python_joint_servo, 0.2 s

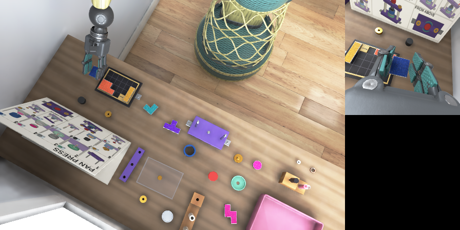R joints 159 36 -18 113 29 6 117, 742 -584 897, 68 -10 -73, -14 -99 0, 46. Torso joints 490. Camera 1055 -162 1933, -21 -6 -98, -28 96 0
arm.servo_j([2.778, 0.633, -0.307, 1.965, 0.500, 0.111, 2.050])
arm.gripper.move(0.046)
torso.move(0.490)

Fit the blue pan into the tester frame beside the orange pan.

arm.servo_j([2.763, 0.624, -0.266, 2.048, 0.475, 0.226, 2.131])
arm.gripper.move(0.037)
